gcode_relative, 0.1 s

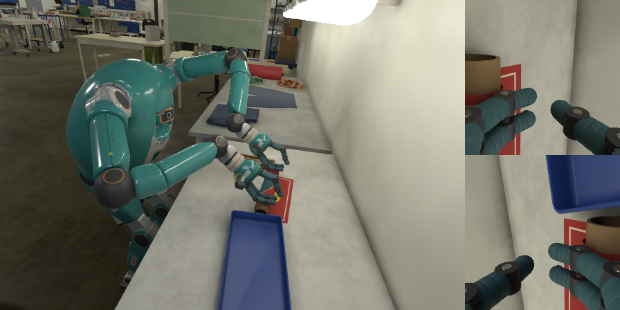R 623 -271 72, 83 -6 -55, -55 4 -84, 13, tips 0 -16 145, 12 13 146, -12 13 146. L 638 -63 72, 83 -6 -55, 55 -4 84, 12, tips 0 16 146, 12 -13 146, -12 -14 147. Base. Camera 588 -943 554, -14 87 -47, 98 20 8

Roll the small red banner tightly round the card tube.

T1 G91 G1 X13.2 Y-0.5 Z-1.1 A0.0 B0.0 C0.0 S15.5
T1 M100 (middle) 0.0 1.1 0.6
T2 G91 G1 X13.4 Y-0.5 Z-1.0 A0.0 B0.0 C0.0 S15.5
